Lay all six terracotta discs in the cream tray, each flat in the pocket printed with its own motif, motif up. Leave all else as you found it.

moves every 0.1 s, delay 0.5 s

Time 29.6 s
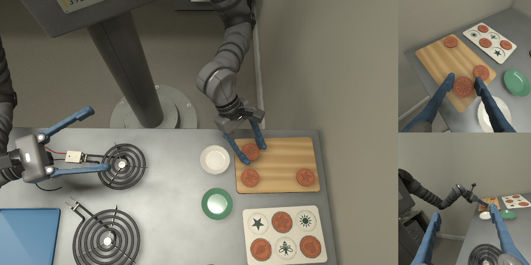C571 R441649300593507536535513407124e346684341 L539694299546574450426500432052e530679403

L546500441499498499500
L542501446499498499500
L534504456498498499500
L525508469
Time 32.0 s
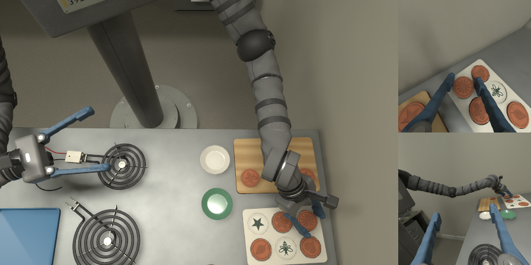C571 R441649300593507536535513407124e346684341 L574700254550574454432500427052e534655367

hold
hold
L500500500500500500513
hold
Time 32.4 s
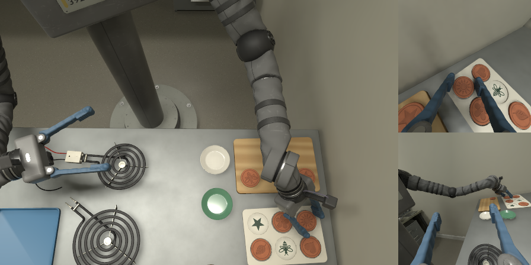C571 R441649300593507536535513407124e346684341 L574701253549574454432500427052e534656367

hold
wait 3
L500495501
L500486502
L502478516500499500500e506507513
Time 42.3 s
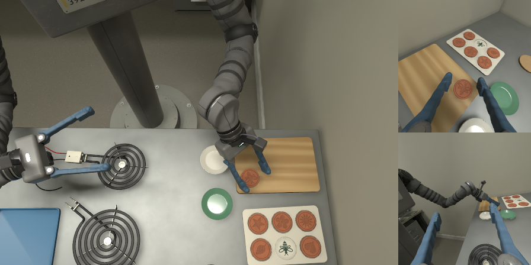C571 R441649300593507536535513407124e346684341 L537695283544572446423500437065e529677394

L500508500
L499506500
hold
hold
L500501500
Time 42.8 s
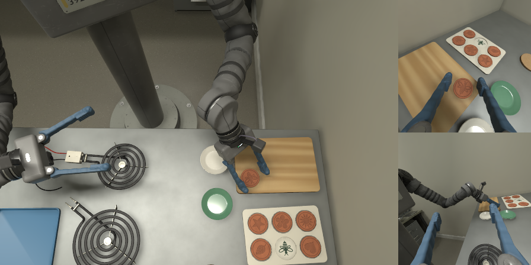C571 R441649300593507536535513407124e346684341 L536698283544572446423500437065e529677394

hold
hold
L500501500500500500490
L500501500500500500490
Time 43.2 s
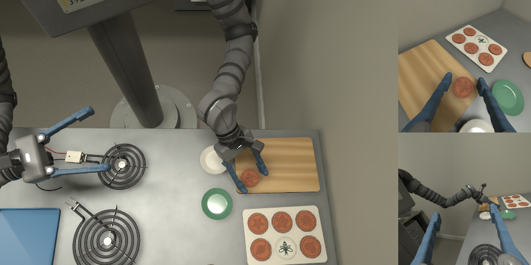C571 R441649300593507536535513407124e346684341 L536700283544572446423500437065e529677395

L500501500500500500490
L500501500500500500489
hold
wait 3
L500496499
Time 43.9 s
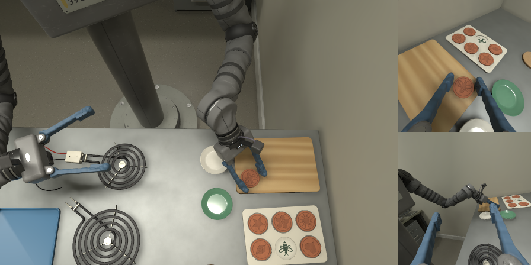C571 R441649300593507536535513407124e346684341 L536700283544572446423500437055e529677395

L501487498
L505480488
L513478472
L522483454500499500500
L529490440
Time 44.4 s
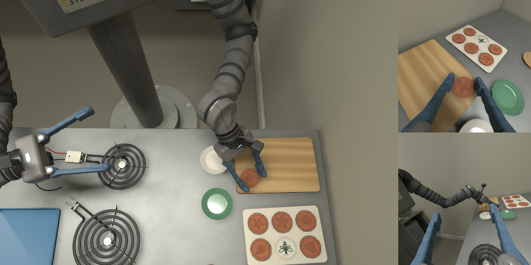C571 R441649300593507536535513407124e346684341 L536700283544572446423500437052e529677395

L532495431
L534498427
L532499429499500500500
L530501435
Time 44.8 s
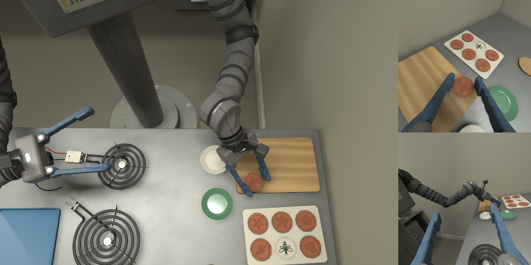C571 R441649300593507536535513407124e346684341 L540693275544572447423500436052e530674387

L524504448
L518508463
L511511478
L506511489
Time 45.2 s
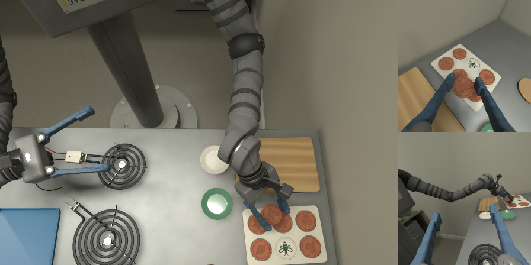C571 R441649300593507536535513407124e346684341 L551693251545572448424500436052e529660367

L502509496
hold
L500503500500499500500
hold
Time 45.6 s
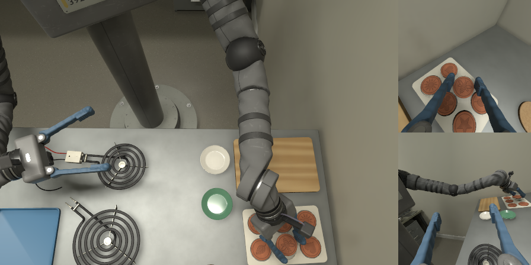C571 R441649300593507536535513407124e346684341 L558695236545572447424500435052e525648354

hold
hold
hold
hold
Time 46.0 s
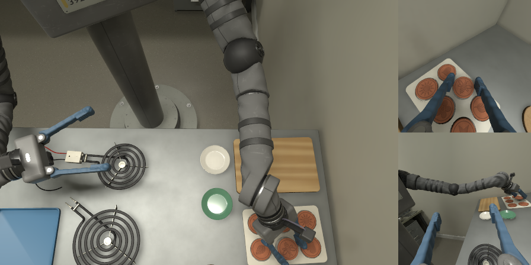C571 R441649300593507536535513407124e346684341 L558697235545572447424500435052e524648353

L500503500
L500507500
L500509501
L500508500
L500506500
L500504500
hold
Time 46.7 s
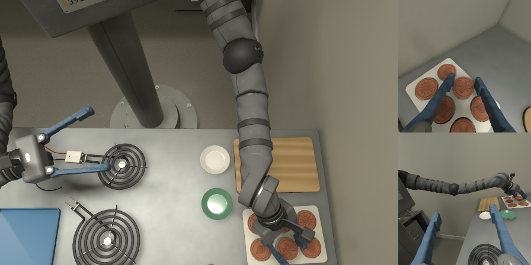C571 R441649300593507536535513407124e346684341 L558698235545572447424500435052e524648353

hold
hold
hold
hold
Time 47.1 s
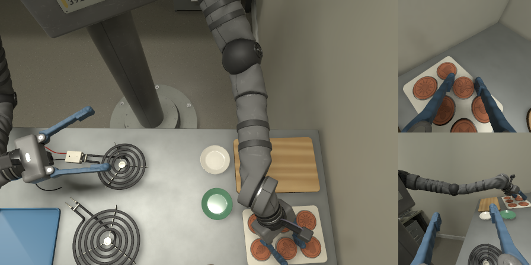C571 R441649300593507536535513407124e346684341 L558700235545572447424500435052e523648353

L500500500500500500513
hold
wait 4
L499496501
L499488502
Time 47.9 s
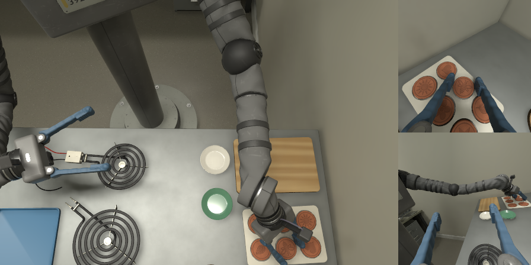C571 R441649300593507536535513407124e346684341 L558701235545572447424500435052e523648353

L495476508499500499500
L489465517
L481459530498500498500
L474457541497500497500
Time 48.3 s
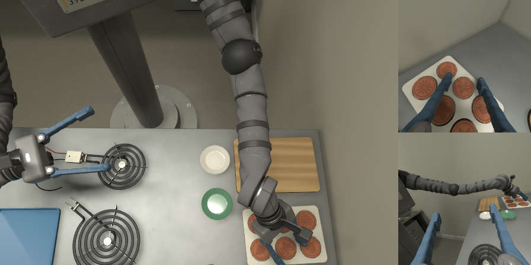C571 R441649300593507536535513407124e346684341 L558701235545572447424500435065e523648353

L470462549496499496500e505536537
L469467552496499496500
L472475547497499497500
L478483538497499497500
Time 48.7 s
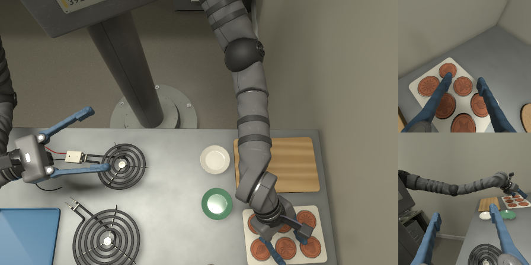C571 R441649300593507536535513407124e346684341 L556694238545571447424500435065e526651356

L486490525
L493496513
hold
hold
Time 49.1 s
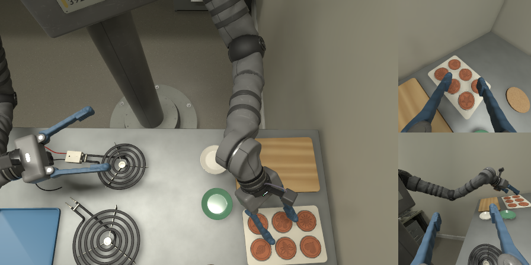C571 R441649300593507536535513407124e346684341 L545679255548566443424499435065e529664371

hold
hold
hold
hold
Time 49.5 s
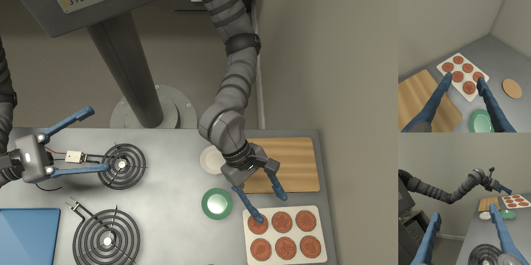C571 R441649300593507536535513407124e346684341 L541676263550564442424500435065e528668375

hold
hold
hold
hold
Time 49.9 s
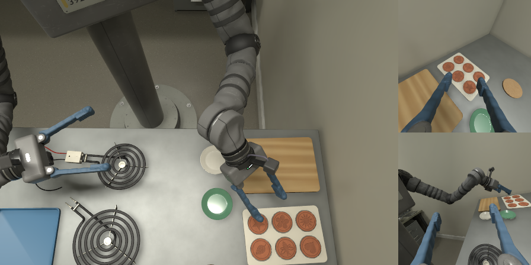C571 R441649300593507536535513407124e346684341 L541676263550564442424500435065e528668375

hold
hold
hold
hold
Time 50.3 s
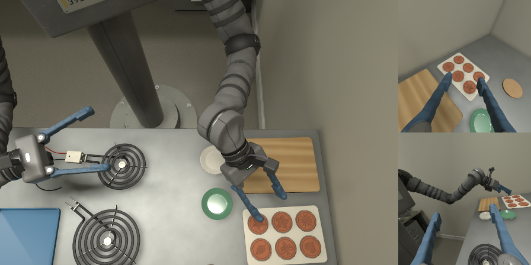C571 R441649300593507536535513407124e346684341 L541676263550564442424500435065e528668375

done
